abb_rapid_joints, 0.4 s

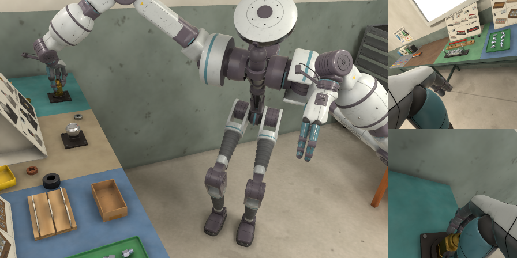R joints 11 135 -54 83 136 -64 130, 297 -927 870, -1 -2 -100, -98 -20 2, 33, tips 21 30 153, 33 83 154, 9 84 155. L joints 104 52 -28 129 69 -115 53, 619 255 1081, 0 0 -100, -100 0 0, 119, tips 21 14 152, 30 -130 154, 6 -130 154. Torso joints 280. Base. Camera 1646 208 1675, -82 -25 -52, -34 94 8
T_ROB_R: MoveAbsJ [11.1,135.2,-53.6,83.4,135.7,-64.4,130.1], vmax, fine, tool0;
T_ROB_R: g_MoveTo 33.4;
T_ROB_R: Set_thumb [21.3,29.7,153.4];
T_ROB_R: Set_index [33.4,83.5,154.4];
T_ROB_R: Set_middle [9.1,83.6,154.7];
T_ROB_L: MoveAbsJ [103.7,52.4,-28.3,128.9,68.5,-115.2,53.0], vmax, fine, tool0;
T_ROB_L: g_MoveTo 119.0;
T_ROB_L: Set_thumb [21.4,13.5,151.9];
T_ROB_L: Set_index [29.9,-129.6,153.6];
T_ROB_L: Set_middle [5.8,-130.1,154.5];
Set_torso [279.8];
Set_base [0.0,0.0,0.0];

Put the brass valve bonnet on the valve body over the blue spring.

T_ROB_R: MoveAbsJ [14.9,136.0,-54.5,88.3,127.3,-58.2,126.5], vmax, fine, tool0;
T_ROB_R: g_MoveTo 37.1;
T_ROB_R: Set_thumb [21.3,27.8,153.5];
T_ROB_R: Set_index [33.5,85.5,154.7];
T_ROB_R: Set_middle [9.3,85.5,154.8];
T_ROB_L: MoveAbsJ [103.5,52.5,-28.3,128.9,68.5,-115.1,53.0], vmax, fine, tool0;
Set_base [0.0,-0.1,0.0];
